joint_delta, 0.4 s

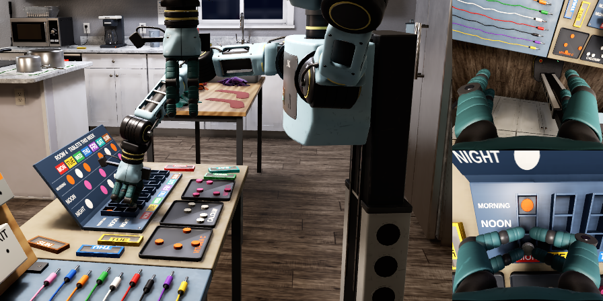R joints 90 22 -120 81 -98 56 -16, 545 -120 37, 19 -4 -98, -18 -98 1, 5, tips 19 -11 107, 19 10 107, -19 13 109, -19 -13 108. L joints 3 125 20 116 -49 93 -58, 359 313 400, 0 0 -100, 0 -100 0, 112, tips 19 66 131, 19 -66 131, -19 -66 131, -19 66 131. Torso joints 731. Base. Camera 318 1277 572, -3 -96 -26, -100 4 -1

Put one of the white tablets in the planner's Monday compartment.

R484491497478492486496501t500499500i500500499m500497498r500503498 B500500500
